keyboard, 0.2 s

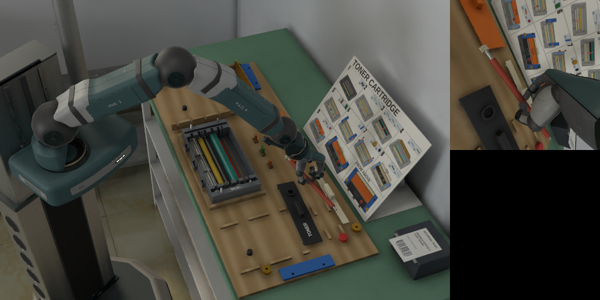R 247 1321 1181, 4 94 -32, 84 14 52, 1, tips 18 34 107, 18 56 108, 7 44 64. Base. Camera 1386, 0 71 71, 100 0 0

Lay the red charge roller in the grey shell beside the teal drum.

> a8 r30 w8 i4 e8 j4 x1 thumb 0 2 -1 index 1 -2 -1
